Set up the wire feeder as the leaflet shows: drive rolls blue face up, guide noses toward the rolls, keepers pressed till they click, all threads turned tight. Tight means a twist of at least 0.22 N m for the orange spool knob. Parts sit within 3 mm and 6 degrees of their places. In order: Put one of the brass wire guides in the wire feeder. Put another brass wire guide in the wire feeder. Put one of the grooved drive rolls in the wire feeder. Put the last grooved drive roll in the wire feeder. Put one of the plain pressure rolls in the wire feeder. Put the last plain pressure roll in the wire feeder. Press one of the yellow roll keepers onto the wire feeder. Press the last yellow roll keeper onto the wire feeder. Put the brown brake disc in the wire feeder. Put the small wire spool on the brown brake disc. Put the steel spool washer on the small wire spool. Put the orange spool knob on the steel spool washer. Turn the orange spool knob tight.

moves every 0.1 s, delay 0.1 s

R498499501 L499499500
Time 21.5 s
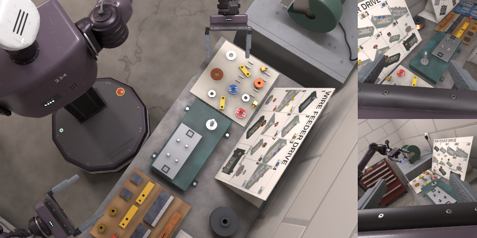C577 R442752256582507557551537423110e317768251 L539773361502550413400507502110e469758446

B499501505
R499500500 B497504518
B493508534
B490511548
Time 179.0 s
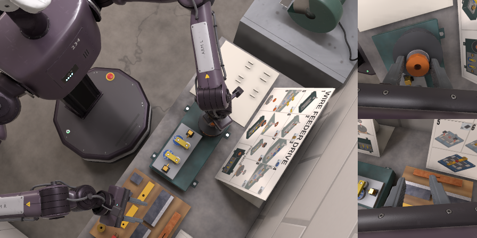C577 R474794243570569482475500403041e351750246 L531816321499600501567501426045e512725390

L500499501500446499500e500503497
L500500502500446500500e499500497
L499499502500446500500e499499497
L499499502500446500500e500502497
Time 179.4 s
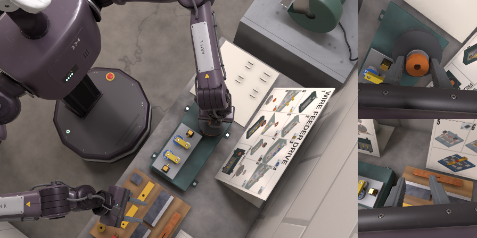C577 R474794243570569482475500403041e351750246 L531816321500600501600500500045e512725390

L500499501500446500500e500502499
L500500502500446500500e501505499
L500500501500446500500
L500500501500449500500e502509499
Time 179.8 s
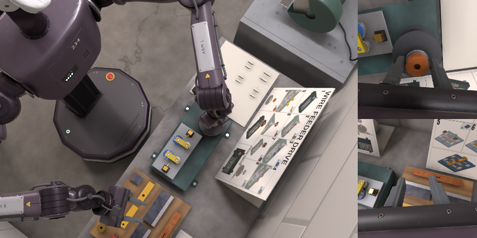C577 R474794243570569482475500403041e351750246 L531816321499600500568500574045e512725390

L500499502500469500500
L499499502500490500500
hold
L499499501500500500480
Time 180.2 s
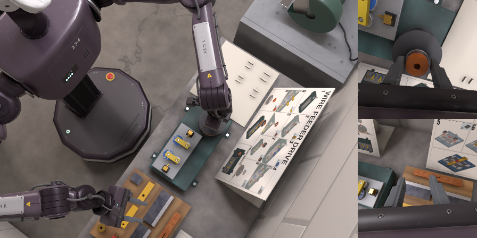C577 R474794243570569482475500403041e351750246 L531816321499600500535500594045e513728391

hold
hold
hold
hold
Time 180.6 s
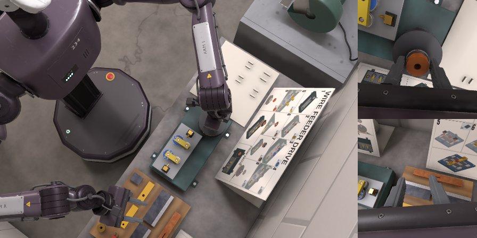C577 R474794243570569482475500403041e351750246 L531816321499600501535500594037e512728390

hold
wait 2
L499500502499508500500
L499501502499518500500
L499501502500533500500
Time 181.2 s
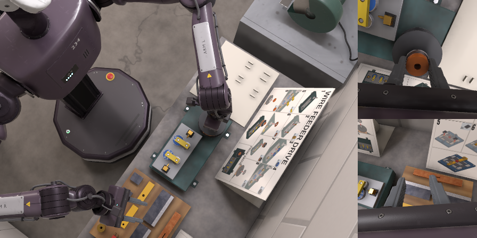C577 R474794243570569482475500403041e351750246 L531816321499600500543500590037e512727391

L499501502500547500500
L499501502499553500500e496490495
L499501502500553500500
L499501502500553501500
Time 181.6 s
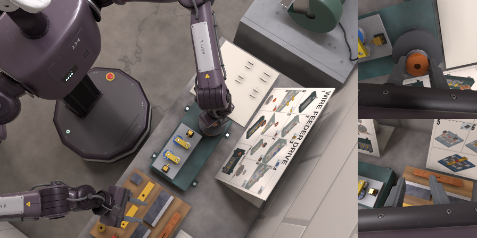C577 R474794243570569482475500403041e351750246 L531816321500600500586500550037e511724390

L499501502500553501500e494489493
L499501502500554501500
L499501502500554501500e497497495
L499501502500553501500e501504497
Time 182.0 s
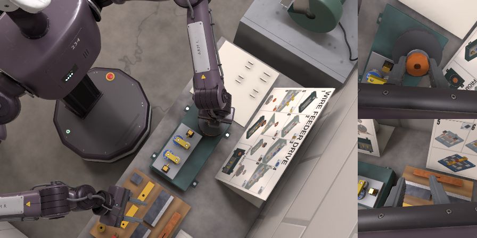C577 R474794243570569482475500403041e351750246 L531816321500600501596500471037e509719388

L499501502500553501500
L499500502500553501500e500502496
L499500502501553501500e501506498
L500500502501553501500
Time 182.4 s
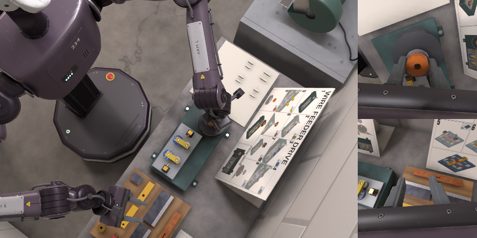C577 R474794243570569482475500403041e351750246 L531816321500600500544500410037e509719388

L500500502501553500500e499501495
L500500502500553500500
L500500502500553500500e499501496
L500500502500554500500e501505497
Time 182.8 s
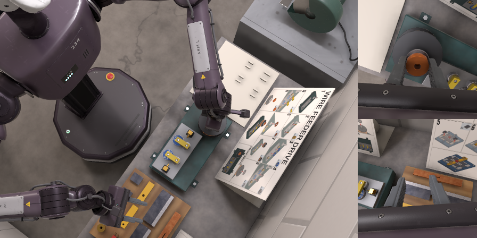C577 R474794243570569482475500403041e351750246 L531816321500600500465500406037e509718388

L500500502500554500500e500503497
L500500502500553500500e499500497
L500500502500553500500e500502497
L499500502500553500500e500501497
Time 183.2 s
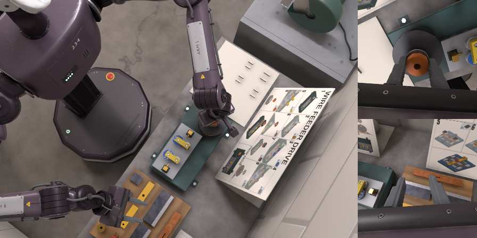C577 R474794243570569482475500403041e351750246 L531816321500600500408500462037e509719388

L499500502500553500500e500502497
L499500502500553500500e499501495
L499500502500553500500e499501495
L499500502500554500500
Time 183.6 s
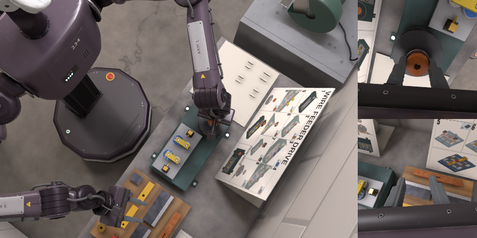C577 R474794243570569482475500403041e351750246 L531816321500600500409500541037e509718389

L499500502500554501500
L499500502500553501500
L499500502500549500510
L499500502501531500508
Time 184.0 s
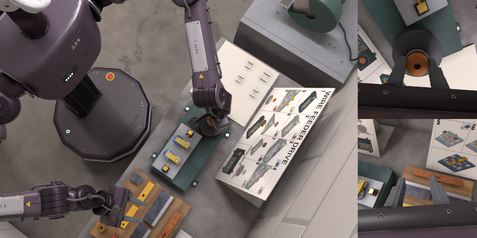C577 R474794243570569482475500403041e351750246 L531816321500600500468500595037e507715387

hold
hold
L500499501500500500500
hold
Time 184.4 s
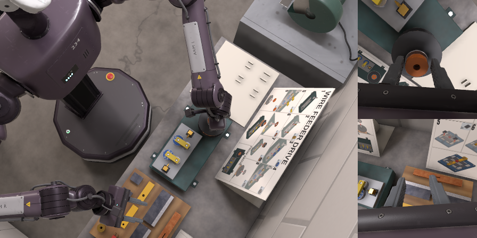C577 R474794243570569482475500403041e351750246 L531816321500600500494500600047e506713386

hold
hold
hold
hold
L500499502500477500500
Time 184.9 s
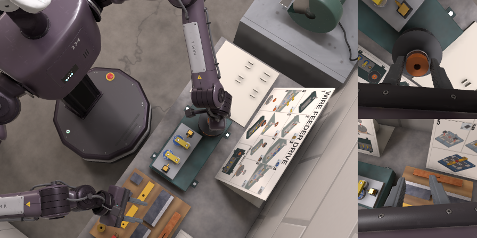C577 R474794243570569482475500403041e351750246 L531816321500600500495500600045e506713386

L500499502500454500500
L500500502500446500500
L500500502500445499500
L499499501500446499500
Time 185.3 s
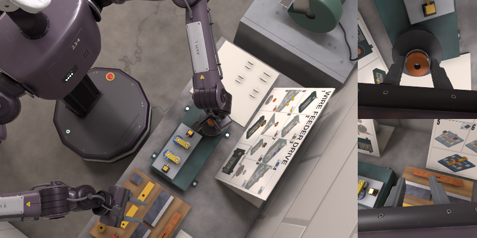C577 R474794243570569482475500403041e351750246 L531816321500600500434500576045e508717388

L499499501500446499500
L499500502500446500500
L500500502500446500500
L500499502500446499500e503510499
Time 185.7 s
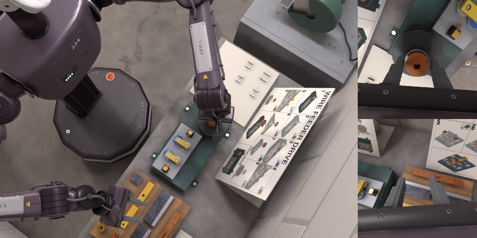C577 R474794243570569482475500403041e351750246 L531816321500600501400500502045e511723389

L499499501500446499500e500503497
L499500501500446499500e498498496
L499499501500446499500e499500497
L499499501500446500500e499500497
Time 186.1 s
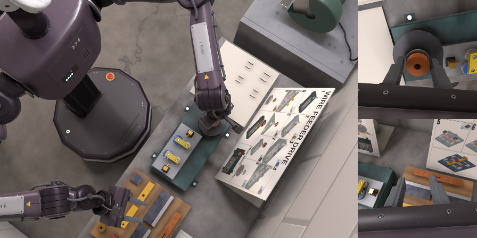C577 R474794243570569482475500403041e351750246 L531816321501600501431501428045e511725389

L500500502500446500500
L500500502500446499500e500503497
L500500502500446499500e499499497
L499499501500446500500e498497497
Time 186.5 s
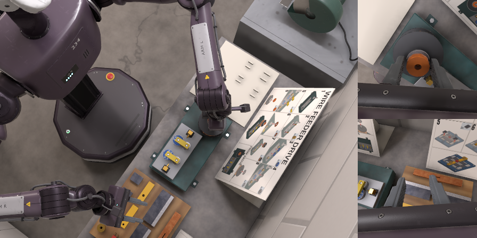C577 R474794243570569482475500403041e351750246 L531816322500600502507502400045e512725389

L499499501500446500500
L499499502500446499500e500502498
L500500502500446499500e499499497
L500499501500446500500e499500497
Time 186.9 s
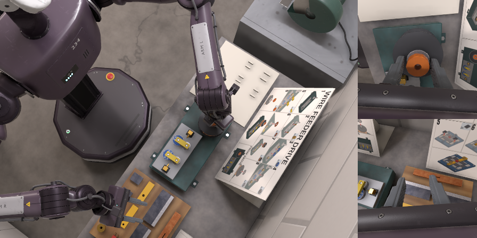C577 R474794243570569482475500403041e351750246 L531816321500600501579501438045e512725390

L499500502500446500500e500502498
L499499502500446500500e501504499
L499499501500446500500e500502498
L500500501500446499500e500502498
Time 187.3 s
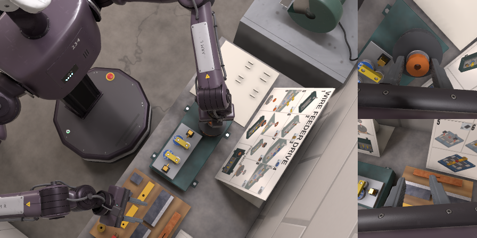C577 R474794243570569482475500403041e351750246 L531816321499600501599501516045e512725390

L500499501500446499500e499500498
L499499502500445500500
L499499502500449500500e502508499
L500500502500469500500
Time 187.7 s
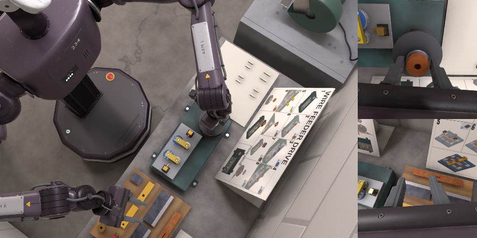C577 R474794243570569482475500403041e351750246 L530816321499600501554500584045e512726390

hold
L500500501499499500500
L499499501499500500480
L499499502500500500500
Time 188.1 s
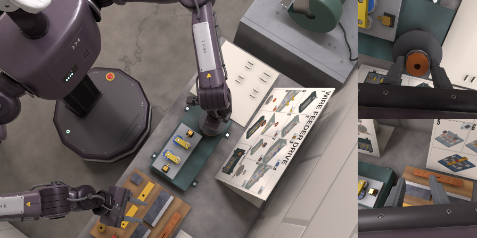C577 R474794243570569482475500403041e351750246 L531816321499600500539500592045e512727391

hold
hold
hold
hold
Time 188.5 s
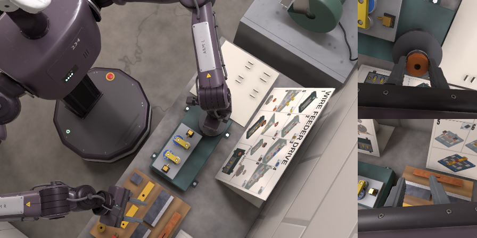C577 R474794243570569482475500403041e351750246 L531816321499600500539500592037e512727391

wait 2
L500500502500508500500
L500501502500518500500
L500501502500533500500
L500501502500546500500e496491495
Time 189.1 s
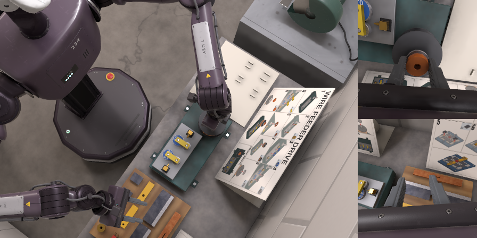C577 R474794243570569482475500403041e351750246 L531816321499600500556500583037e512727391

L500501502500552500500
L499501502500553501500e494488492
L499501502500553501500
L499501502500553501500
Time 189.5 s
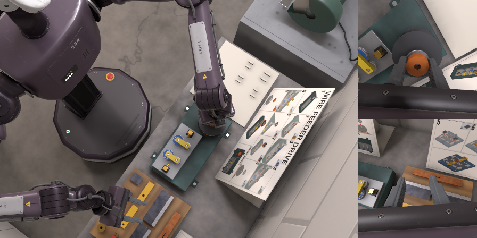C577 R474794243570569482475500403041e351750246 L531816321500600501598500519037e510722389

L499501502500553501500e497497494
L499501502500553501500e500503496
L499501502500553501500
L499501502500553501500e499502495
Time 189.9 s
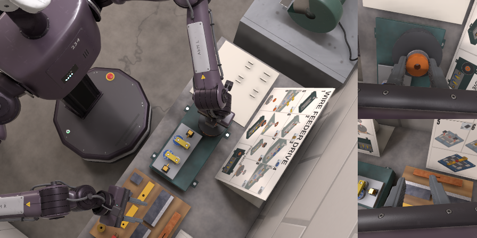C577 R474794243570569482475500403041e351750246 L531816321500600501581500441037e509719388

L499501502501553501500e501506497
L499501502501553501500
L499501502501553501500e499501495
L499501502501553501500
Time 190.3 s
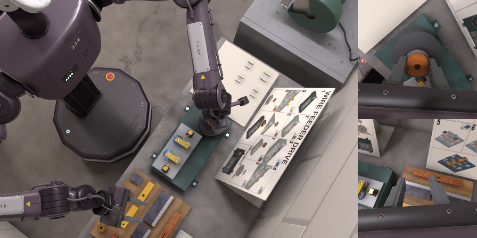C577 R474794243570569482475500403041e351750246 L531816321500600501513501401037e509719388

L499500502501553501500e499502496
L499500502501553500500e501505497
L499500502500553500500e500502497
L499500502500553500500e500502497
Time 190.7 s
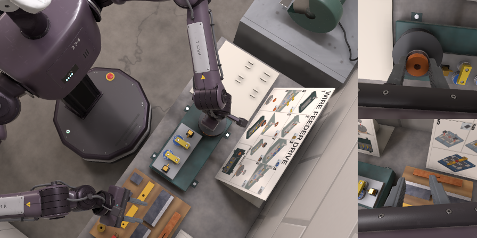C577 R474794243570569482475500403041e351750246 L531816321500600501437501423037e509719388

L499500502500553500500e501504498
L499500502500552500500
L499500502500553500500e500502497
L499500502500553500500
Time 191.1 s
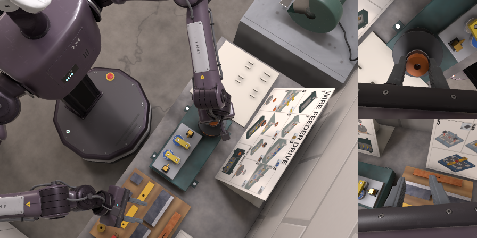C577 R474794243570569482475500403041e351750246 L531816321501600500400501492037e509718388

L500500502500553501500e500502497
L500500502501553501500e500504496
L500500502500553500500e499501496
L500500502500553501500
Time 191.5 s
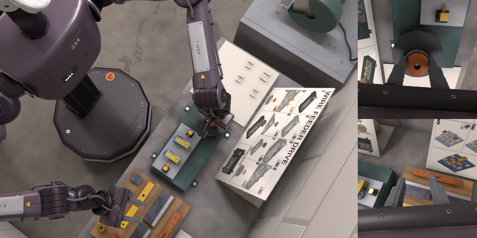C577 R474794243570569482475500403041e351750246 L531816321501600500426501567037e509719389

L500500502500553501500
L500500502500549500510
L500500502500530500508
L500500502500510500500
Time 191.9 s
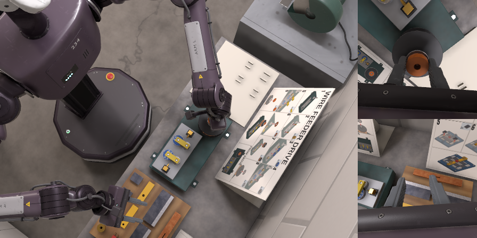C577 R474794243570569482475500403041e351750246 L531817321500600500494500600037e507714387

hold
L499499501500500500500
hold
hold
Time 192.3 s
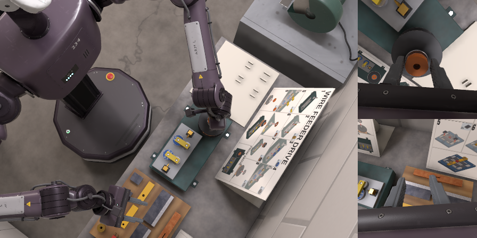C577 R474794243570569482475500403041e351750246 L531817321500600500495500600045e507714387

hold
hold
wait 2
L500499502500477500500
L500499502500454500500
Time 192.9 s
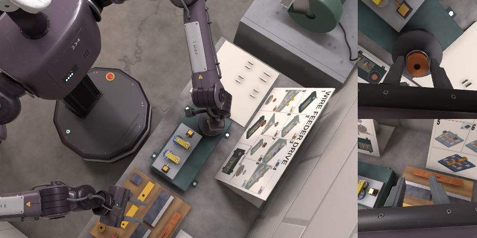C577 R474794243570569482475500403041e351750246 L531817321500600500490500600045e507714387

L500500502500446500500
L500500501500446500500
L499500501500446500500
L499499502501446500500
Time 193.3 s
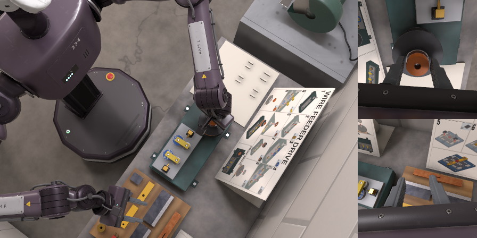C577 R474794243570569482475500403041e351750246 L531817321500600500420500561045e510720389

L500499502501446500500
L499500501500446500500
L499500502500446499500e501504499
L500499502500446499500e499499497
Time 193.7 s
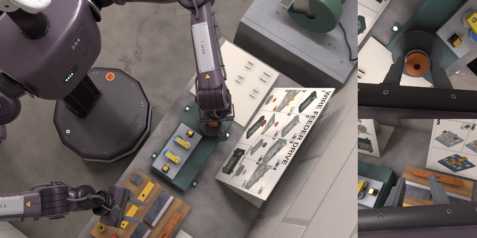C577 R474794243570569482475500403041e351750246 L531817321499600500402499482045e512726390

L500499501500446500500e499499497
L499500502500446500500
L499499501500446500500e500503497
L500500502500446500500e498498496
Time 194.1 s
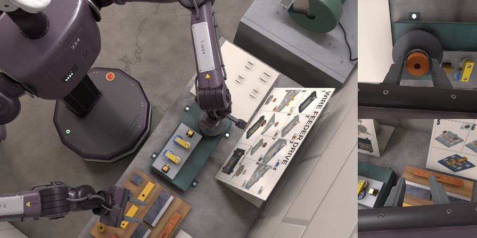C577 R474794243570569482475500403041e351750246 L531817321500600500447500415045e512726390

L500499501500446500500e499499497
L499499501500446500500e500502497
L499499502500446500500e500502497
L500500502500446500500e499500497
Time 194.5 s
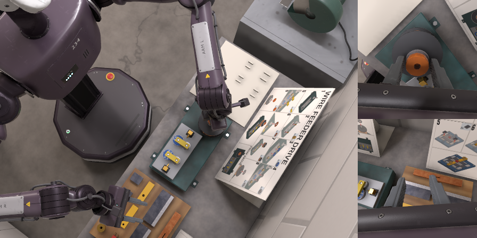C577 R474794243570569482475500403041e351750246 L531817321499600500537500407045e512725390

L500499502500446500500
L499499502501446500500e499500496
L499500502501446500500e499500496
L499499501500446499500e499500496
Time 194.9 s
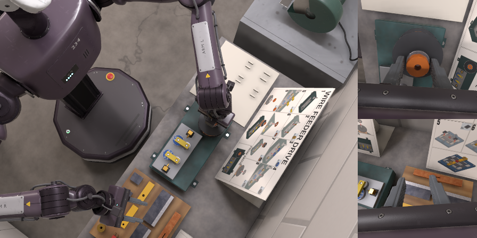C577 R474794243570569482475500403041e351750246 L531816321499600500589501455045e512725390

L500500502500445500500e500502498
L500499501500446500500e500502498
L499500501500446500500e499500497
L499500501500446500500e499500497
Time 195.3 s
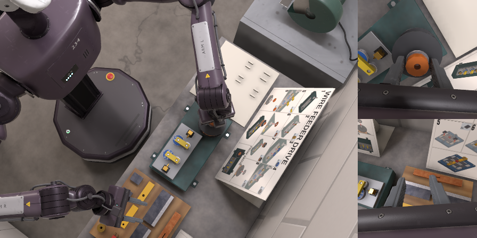C577 R474794243570569482475500403041e351750246 L531817321500600500589500546045e512725390

L500499502500446500500
L500499502500449500500
L500500502500469500500
L499500501500490500500
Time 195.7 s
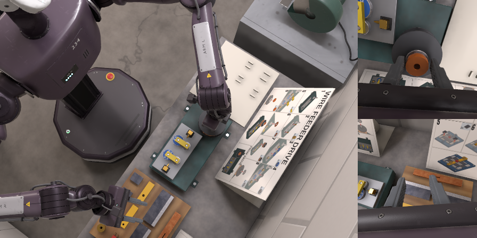C577 R474794243570569482475500403041e351750246 L531817321500600500540500591045e513729391

L499499501
L499499501500500500480
hold
hold
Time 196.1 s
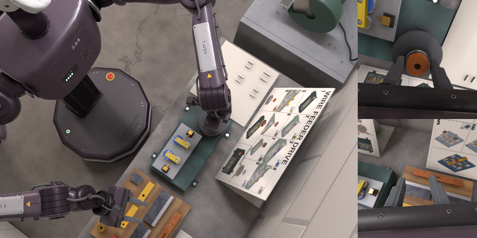C577 R474794243570569482475500403041e351750246 L531817321500600500539500592045e513729391

hold
hold
hold
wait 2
L499500502499508500500
